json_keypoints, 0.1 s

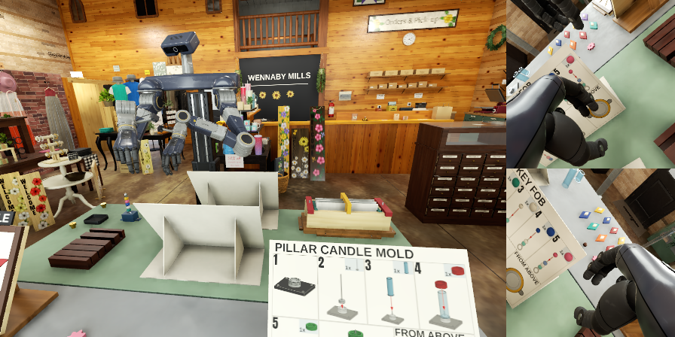R 587 -25 1201, 1 0 -100, 91 42 1, 39, tips 15 20 124, 23 74 126, 7 74 125, -10 41 66, -21 39 60. L 431 36 1141, 0 0 -100, -100 9 0, 40, tips 15 -19 124, 24 -74 126, 6 -74 126, -10 -40 66, -21 -39 60. Base. Camera 1357 514 1446, -95 -12 -30, -12 99 -3
{"right": {"points": [586.4, -25.6, 1320.8, 560.1, -37.6, 1200.7, 614.0, -12.9, 1201.0], "thumb": [15.0, 19.7, 124.0], "index": [23.4, 74.0, 125.6], "middle": [6.7, 74.0, 125.4], "ring": [-9.7, 40.6, 65.8], "little": [-21.0, 38.9, 59.7]}, "left": {"points": [431.0, 36.8, 1261.1, 401.5, 38.9, 1141.1, 460.9, 33.5, 1141.2], "thumb": [15.2, -19.4, 124.2], "index": [23.8, -74.1, 125.9], "middle": [6.4, -74.0, 125.5], "ring": [-9.8, -39.9, 65.6], "little": [-20.9, -39.5, 59.5]}, "base": [0.0, 0.0, 0.000]}

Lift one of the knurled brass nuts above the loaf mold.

{"right": {"points": [586.8, -25.8, 1320.7, 560.6, -37.8, 1200.5, 614.2, -13.2, 1200.9], "thumb": [14.9, 20.1, 123.9], "index": [23.3, 74.1, 125.6], "ring": [-9.8, 40.7, 65.6], "little": [-20.7, 38.8, 59.7]}, "left": {"points": [431.4, 36.4, 1261.0, 401.7, 38.7, 1140.9, 461.4, 33.3, 1141.0], "thumb": [15.3, -19.2, 124.2], "middle": [6.4, -74.1, 125.5], "ring": [-9.8, -39.9, 65.8], "little": [-21.0, -39.4, 59.3]}, "base": [-18.0, -60.4, 0.002]}
